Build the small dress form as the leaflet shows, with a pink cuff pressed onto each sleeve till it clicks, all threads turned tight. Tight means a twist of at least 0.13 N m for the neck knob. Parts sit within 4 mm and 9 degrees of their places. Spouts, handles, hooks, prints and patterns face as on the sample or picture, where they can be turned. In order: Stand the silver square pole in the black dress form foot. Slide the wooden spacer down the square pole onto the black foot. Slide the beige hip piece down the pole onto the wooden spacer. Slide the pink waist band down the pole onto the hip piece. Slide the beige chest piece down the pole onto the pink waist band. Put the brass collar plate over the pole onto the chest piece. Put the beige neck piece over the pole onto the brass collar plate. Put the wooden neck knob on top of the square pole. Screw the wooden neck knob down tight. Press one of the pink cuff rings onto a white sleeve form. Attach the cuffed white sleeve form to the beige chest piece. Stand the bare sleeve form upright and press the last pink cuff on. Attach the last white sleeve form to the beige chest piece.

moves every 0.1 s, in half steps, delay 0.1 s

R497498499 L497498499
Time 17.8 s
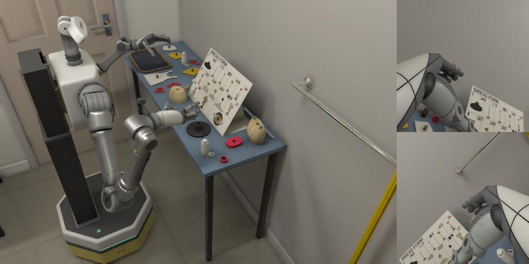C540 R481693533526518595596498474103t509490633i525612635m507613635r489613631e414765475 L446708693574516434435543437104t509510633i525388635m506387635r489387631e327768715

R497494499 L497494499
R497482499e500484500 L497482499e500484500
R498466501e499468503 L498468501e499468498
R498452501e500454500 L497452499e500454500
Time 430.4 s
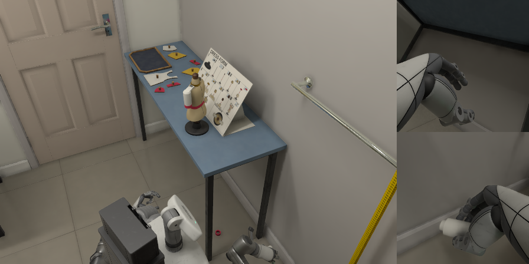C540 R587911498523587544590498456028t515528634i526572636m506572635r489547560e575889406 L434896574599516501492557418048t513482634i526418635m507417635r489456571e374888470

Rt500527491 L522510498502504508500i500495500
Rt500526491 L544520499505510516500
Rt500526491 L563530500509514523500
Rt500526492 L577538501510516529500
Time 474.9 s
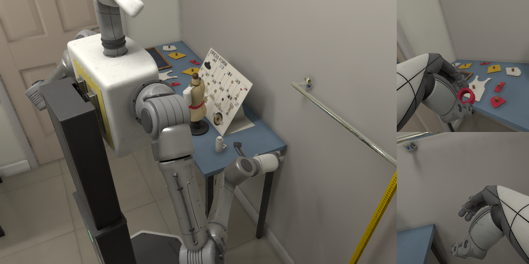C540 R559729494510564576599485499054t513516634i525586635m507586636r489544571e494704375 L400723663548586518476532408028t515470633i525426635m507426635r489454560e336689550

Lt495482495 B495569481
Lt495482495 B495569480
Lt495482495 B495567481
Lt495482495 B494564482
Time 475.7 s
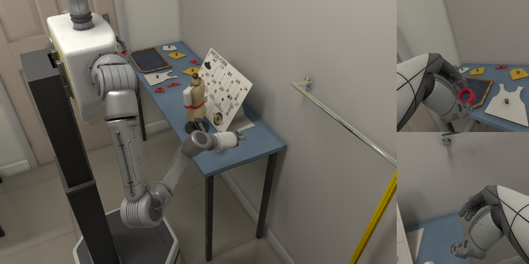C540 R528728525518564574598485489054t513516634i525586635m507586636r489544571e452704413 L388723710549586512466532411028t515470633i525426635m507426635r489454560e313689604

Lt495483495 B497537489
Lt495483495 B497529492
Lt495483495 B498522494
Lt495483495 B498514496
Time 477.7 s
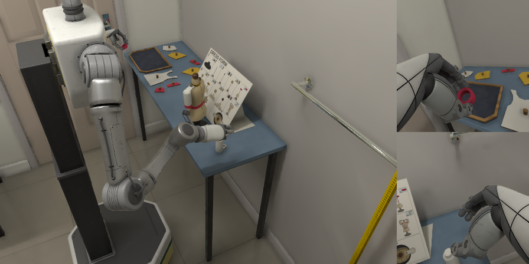C540 R519728533521564574598485485054t513516634i525586635m507586636r489544571e437703425 L389720726549586510461532413028t515470633i525426635m507426635r489454560e307688625

R537500410497504499500 L575424486500508507500t496483495
R541498405496502498500 L580422482500508507500t496483495
R541498405498502497500 L581426475499508505500t496483495
R540500406498502497500 L582434465497508507500t496483495
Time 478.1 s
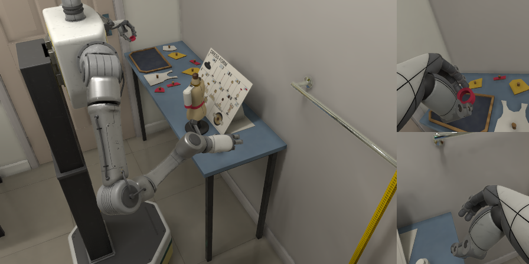C540 R527728515523565572597484484054t513516634i525586635m507586636r489544571e436694416 L404705723545589507455529415028t515470633i525426635m507426635r489454560e312687635

R536500416498502497500e492468470 L582444451497508507500t496483495
R529498431 L582452442499508505500t496483495
R518498452 L581460433500508504500t496483495
R509500472 L578468428499506503500t496483495
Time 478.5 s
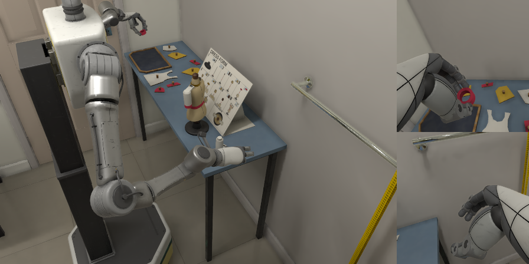C540 R536728498525566571597482483054t513516634i525586635m507586636r489544571e435687409 L421694714541591503450525417028t515470633i525426635m507426635r489454560e319686645

L577476422498506504500t496483495
R501498497499500498500 L573480419498506504500t496483495
L572482418498506504500t496483495
L571484416499506503500t496483495
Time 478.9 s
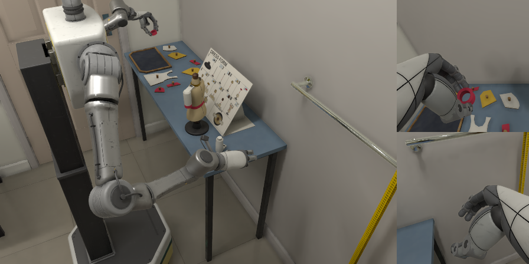C540 R537729495525566571597481483054t513516634i525586635m507586636r489544571e434686408 L438688698538592501446523419028t515470633i525426635m507426635r489454560e330689651

L570488414499506503500t496483495
L569490412498504504500t496483495
L568492411498504504500t496483495
L566494412499506503500t496483495
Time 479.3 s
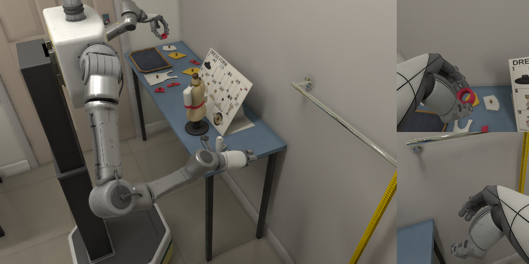C540 R537729495525566571597481483054t513516634i525586635m507586636r489544571e434686408 L454686681536593499443521421028t515470633i525426635m507426635r489454560e346693657

L566496412499506503500t496483495
L565496410t496483495
L565496410497504502500t496483495
L564498408498506504500t496483495
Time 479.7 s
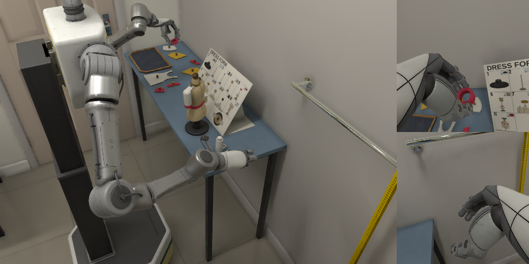C540 R537729495525566571597481483054t513516634i525586635m507586636r489544571e434686408 L468685662534594498440520422028t515470633i525426635m507426635r489454560e366697658

L565498410t496483495e609508484
L565498410499504503500t496483495e608506478
L563498411498504504500t496483495e604506468
L562500409498504504500t496483495e601504458
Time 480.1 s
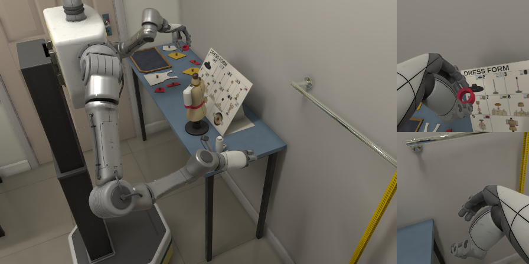C540 R537729495525566571597481483054t513516634i525586635m507586636r489544571e434686408 L483685643532595497438518424028t515470633i525426635m507426635r489454560e390699654

L562500409497504502500t496483495e596502454
L561502410498506501500t496483495e590500451
L561504410499506503500t496483495e583496448
L560506409498506504500t496483495e581492445
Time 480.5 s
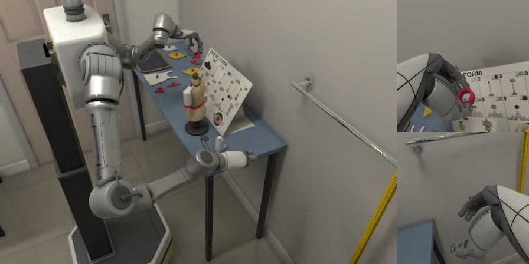C540 R537729494525566571597481483054t513516634i525586635m507586636r489544571e434686408 L499686621529595495435516426028t515470633i525426635m507426635r489454560e415699642

L558506410498504504500t496483495e573492443
L557510408499504503500t496483495e566492440
L554514407499506503500t496483495e559490439
L541514424t496483495e543494451
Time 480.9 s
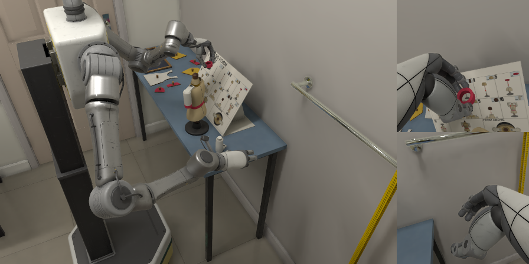C540 R537729494525566571597481483054t513516634i525586635m507586636r489544571e434686408 L510688604526596493432514427028t515470633i525426635m507426635r489454560e427698633

L519506461t496483495
Lt496483495
Lt496483495
Lt496483495
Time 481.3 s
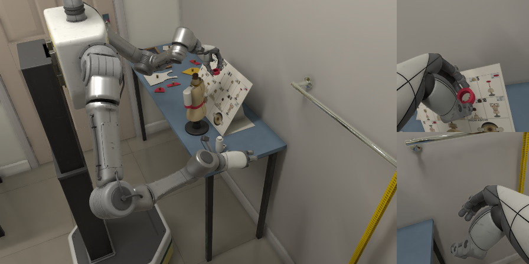C540 R537729494525566571597481483054t513516634i525586635m507586636r489544571e434686408 L516690594525597493431513429028t515470633i525426635m507426635r489454560e433697627

Lt496483495
Lt496483495
R497500502 L497500499t496483495
R498498504 Lt496483495
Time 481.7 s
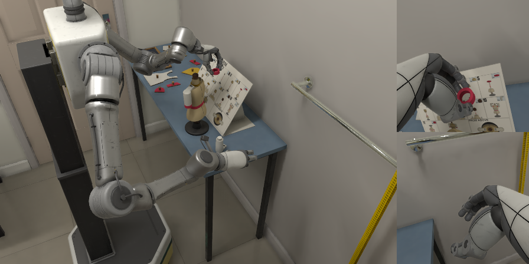C540 R537729494525566571597481483054t513516634i525586635m507586636r489544571e434686408 L516690594525596493431513429028t515470633i525426635m507426635r489454560e432697627

Lt496483495
Lt496483495
Lt496483495
L498500497498500501500t496483495
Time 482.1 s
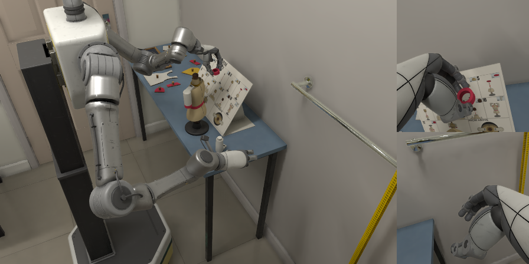C540 R537729495525566571597481483054t513516634i525586635m507586636r489544571e434686408 L516690594526596493431513429028t515470633i525426635m507426635r489454560e432697627

L515508466499502503500t496483495
L534520428499504503500t496483495
L541532408499506503500t496483495e535492442
L536542404498506504500t496483495e529494443
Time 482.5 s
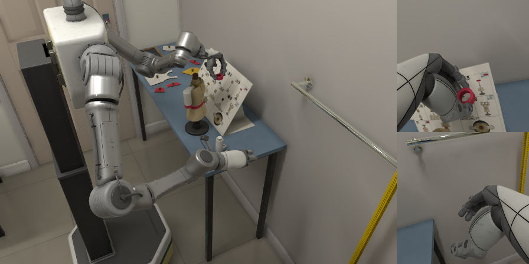C540 R537729495525566571597481483054t513516634i525586635m507586636r489544571e434686408 L521693584523597491429511430028t515470633i525426635m507426635r489454560e436697621

L522554412499508505500t496483495
L509564418499508505500t496483495
L494576427496508505500t496483495
L482584434496508505500t496483495e479524468
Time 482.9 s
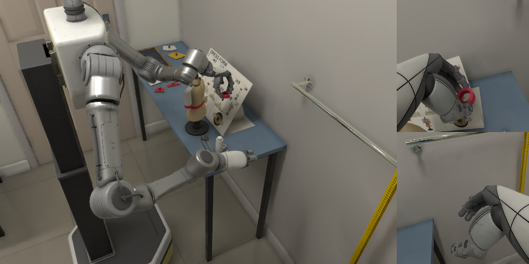C540 R537729495525566571597481483054t513516634i525586635m507586636r489544571e434686408 L526708564518598489425506434028t515470633i525426635m507426635r489454560e439698607

L474590441497508507500t496483495e476524475
L473588444499508505500t496483495e476522475
L479584452498506504500t496483495e488510491
L483578464497504502500t496483495e496504505
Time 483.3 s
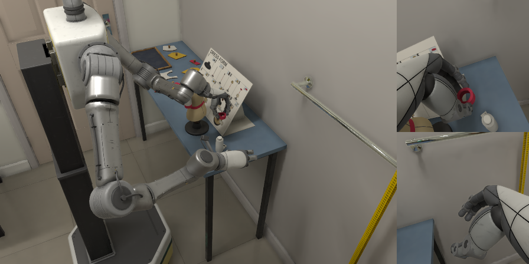C540 R537729495525566571597481483054t513516634i525586635m507586636r489544571e434686408 L522725553513598488422503438028t515470633i525426635m507426635r489454560e435702603

L489572481498504501500t496483495e493506504
R497498502 L492566495498502501500t496483495e487510498
L497552502t496483495
L497538502t496483495
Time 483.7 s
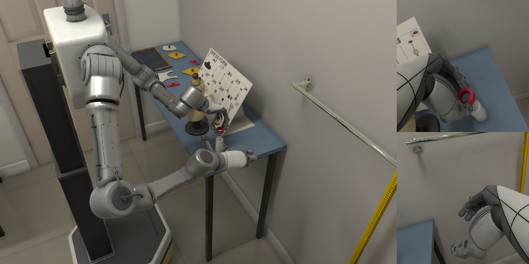C540 R537729495525566571597481483054t513516634i525586635m507586636r489544571e434687408 L520740549512598487421502439028t515470633i525426635m507426635r489454560e433703604

L498518501t496483495
L498504501t496483495
Lt496483495
Lt496483495
Lt496483495
Lt496483495
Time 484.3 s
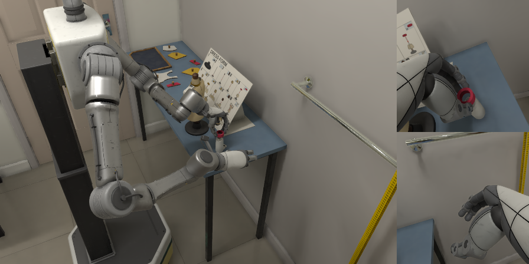C540 R537729495525566571597481483054t513516634i525586635m507586636r489544571e434687409 L520744549512598486421501439028t515470633i525426635m507426635r489454560e431705603

Lt496483495
Lt496483495
L497496502t496483495
Lt496483495
Lt496483495
Lt496483495
L497502499t498474491i498514496m500512496
L497512499t500463484i498520493m499517493
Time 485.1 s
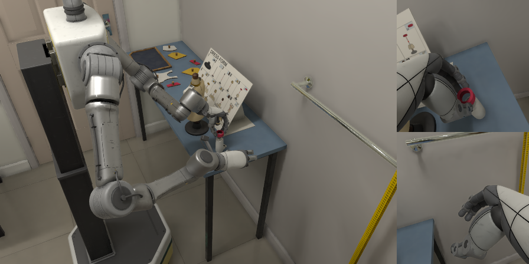C540 R537729495525566571597481483054t513516634i525586635m507586636r489544571e434687409 L520744549512598486421501439028t515470633i525426635m507426635r489454560e431705604

L496518500t500463484m499518493
L497516502t500462483i497521493m499519492
L497514502t500462483i497521493
L497514502t500462483
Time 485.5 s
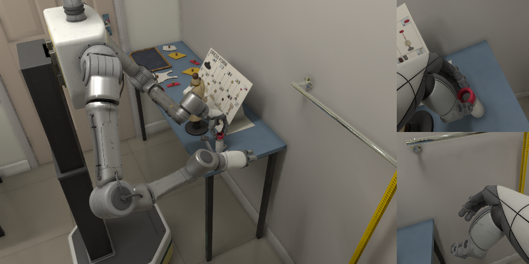C540 R537729495525566571597481483054t513516634i525586635m507586636r489544571e434687409 L520747549512598486421501439026t515469633i525427635m507427635r489454560e430705603

L498514501t500462483
L498516501t500462483
L497516499t500462483
L497518499498500501500t500462483m499519493
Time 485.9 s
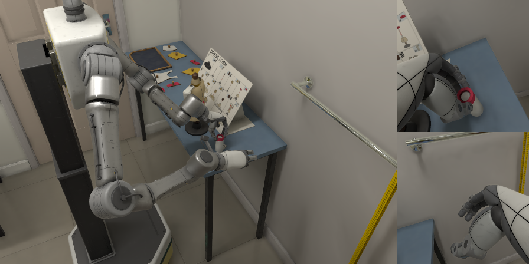C540 R537729495525566571597481483054t513516634i525586635m507586636r489544571e434687409 L520750549512598486421502439026t515469633i526427635m507427634r489454560e430706603

L497526499t500462483
L498530501t504462483e502500499
L498532501t504463483
Lt504463484
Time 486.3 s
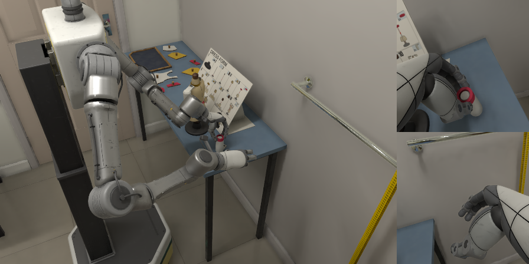C540 R537728495526566571597481483054t513516634i525586635m507586636r489544571e434687409 L520751549513598486420502439026t515469633i526427635m507427634r489454560e430706602

Lt504462484
Lt504462484
Lt504462484
L497526499t503467487i497517495m499517494
L497518499t503471490i498515496m499515496
L497510499t502474491i498514496m499513496
L496502500t502476492i498513496
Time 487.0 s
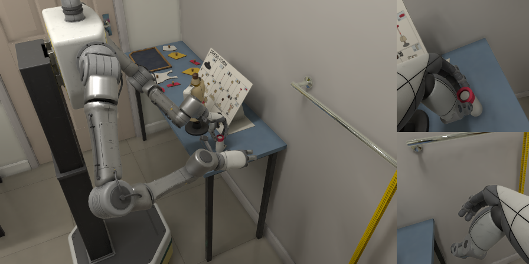C540 R537729495526566571597481483054t513516634i525586635m507586636r489544571e434687409 L520751549513598486421502439026t515469633i526427635m507427634r489454560e430705603

L496490500t502477493i498512497m499512497
L496480500t502478493m499511497
L497470502t502478494i498511498
L497472502t502479494i498511497m500510496
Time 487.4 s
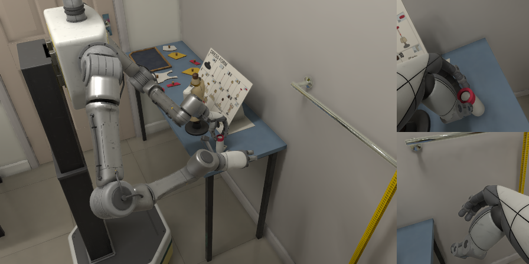C540 R537729495525566571597481483054t513516634i525586635m507586636r489544571e434687408 L520749549512598486420501439027t515470633i526427635m506427635r489454560e430706603

L497480502t502479494
Lt502479494
L498496501t502479494i498510497m500509497
Lt502479494
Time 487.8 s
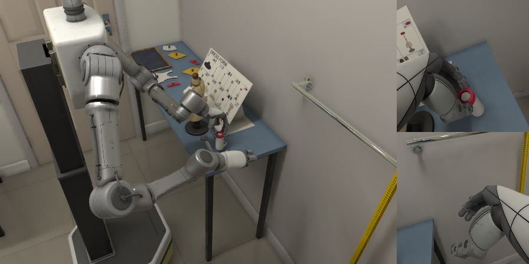C540 R537729495525566571597481483054t513516634i525586635m507586636r489544571e434687408 L520745549512598486420501439027t515471634i526428635m507427635r489454560e431705603

Lt502479494
Lt502479494
R497496507501500502500t500498500i500502500m500502500 L498492501t502479494
R498492515503500505500 L498478501t502479494
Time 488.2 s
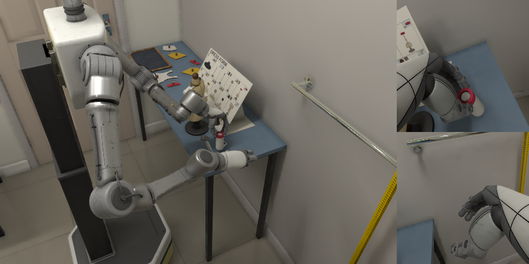C540 R537729495525566571597481483054t513516634i525586635m507586636r489544571e434687408 L520745549512598486421501439027t515471634i526427635m507427635r489454560e431705603

R497486530505498513500 L498460501t501479494e514490503
R496478549508498521500 L498442501t501479494e519486505
R498472567512496528500 L497428502t501479494e521484504
R498468575513496534500 L492418502t501479494e521484499
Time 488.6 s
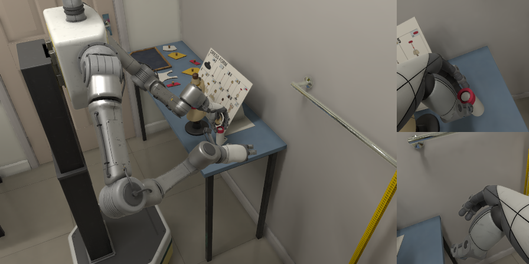C540 R537726503517565574598493483057t513514634i525588635m507588635r489544571e442682407 L520736549512598486421501439027t515471634i526427635m507427635r489454560e433703604

R495466578514494536500 L486414504t501479494e519484500
R495466578514494536500 L478418506t501479494e517486501
R494466576514494536500 L473418509t501479494
R495468573513494534500 L471418510t501479494i499509498
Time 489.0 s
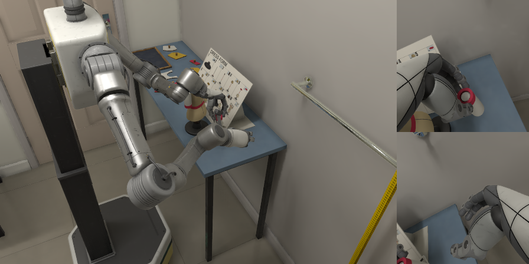C540 R535718522496557582596524488057t513514634i525588635m507588635r489544571e467670409 L517716550512598485421501439027t515471634i526427635m507427635r489454560e437700605

R496468572513494534500 L472418512500500500500t501479494
R497470569514494536500 L474418515498500497500t501479494e516484504
R496472568514494536500 L476414522497500490500t501480494e515484514
R496472568513496534500 L479406531493502484500t501480494e512488523
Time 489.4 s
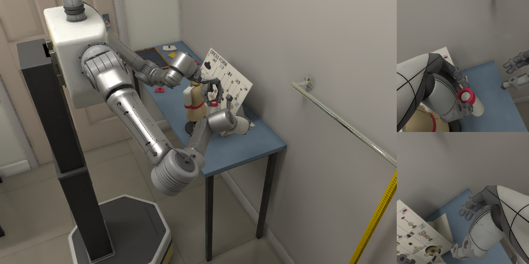C540 R534713535481546587589546495058t513514634i525588635m507588635r489544571e479665414 L512701552514598484420502439027t515470634i526427635m507427635r489454560e439698605

R495474566513496534500 L481398539488502479500t501480494e506490526
R496474563514494536500 L482396543486502476500t501480494e501496521
R496474560514494536500 L482396543486500473500t501480494
R496476560513494534500 L482398543486500473500t501480494i498510497e513476546
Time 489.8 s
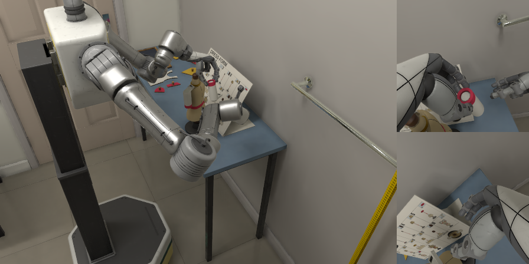C540 R533707549468530590574568504058t513514634i525588635m507588635r489544571e491660422 L509680560529592476421509440027t515470634i526427635m507427635r489454560e440697610

R495476561513494534500 L483398545486502473500t501480494e524450583
R496478563513496534500 L482402552485504471500t501480494e516446597
R495478566513496534500 L484404559486506469500t501480494e498466583
R493476567514496536500 L485410565488508468500t501480494e476486570
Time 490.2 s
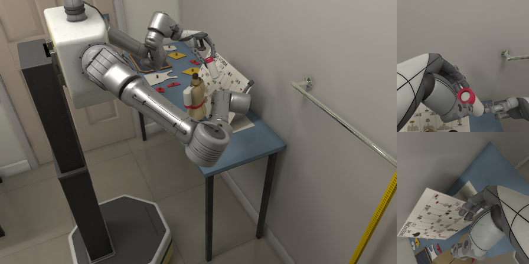C540 R532702562459511591554583514058t513514634i525588635m507588635r489544571e501656432 L507658570547582466423520440027t515471634i526427635m507427635r489454560e443689624

R492474568514494536500 L488422570488510465500t501480494e455502569
R492474568513494534500 L491440575492512463500t501480494e429514577
R490472573514496536500 L495458582495514464500t501480494e404528578
R490470578514496536500 L498478590497516464500t501480494e378534577
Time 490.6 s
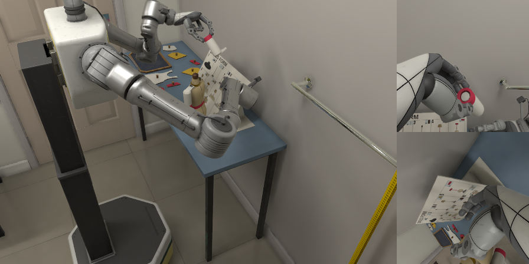C540 R531696576456490589530592525058t513514634i525588635m507588635r489544571e507659443 L506642584562565457425535444027t515471634i526427635m507427635r489454560e434688639

R490472581513494534500 L499498596499518463500t501480494i499510498e355530581
R491470582515494533500 L499516603500518465500t501480494e340526572
R489468588516496535500 L499532608502516468500t500480494e343522549
R490466589514496536500 L499546608501514471500t500480494e357516534
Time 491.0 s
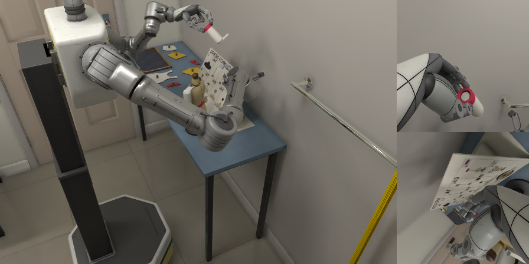C540 R529689594457469585504593536058t513514634i525588635m507588635r489544571e510667459 L506642604570550449429553454027t515470634i526427636m507427635r489454560e407693656

R487466587513496534500 L500558605502514476500t500480494e376504527
R486466585512496528500 L499564600502512480500t500480494e400494520
R486468571510498520500 L499564596503510482500t500480494
R486476548504500511500 L498562587501508483500t500480494
